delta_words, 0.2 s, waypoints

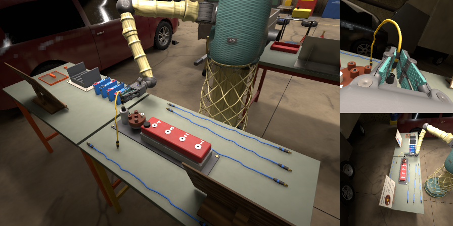R -294 625 934, -60 -2 -80, -80 0 60, 13. Camera 815, -2 63 78, 100 4 0

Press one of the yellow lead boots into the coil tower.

R left 1 up 2 near 1 tipaway 0 close 13
